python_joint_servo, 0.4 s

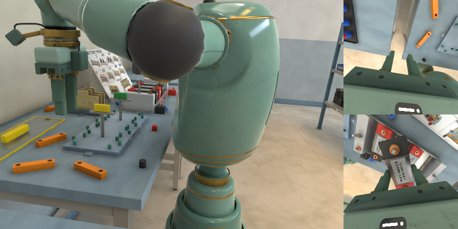R joints 128 88 -107 94 141 -131 13, 381 -550 246, -1 1 -100, 66 -75 -2, 56. L joints 116 88 -94 129 145 -126 86, 330 384 235, 0 -1 -100, 1 -100 1, 34. Torso joints 341. Base. Camera 46 879 397, 12 -95 -30, -99 -15 5
right.servo_j([2.231, 1.529, -1.869, 1.636, 2.460, -2.295, 0.229])
right.gripper.move(0.056)
left.servo_j([2.025, 1.539, -1.647, 2.248, 2.526, -2.194, 1.506])
left.gripper.move(0.034)
torso.move(0.341)
base.move(0.000, 0.000, 0.000)

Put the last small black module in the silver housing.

right.servo_j([2.168, 1.495, -1.836, 1.236, 2.334, -2.235, 0.382])
right.gripper.move(0.044)
left.servo_j([2.023, 1.542, -1.648, 2.248, 2.523, -2.193, 1.501])
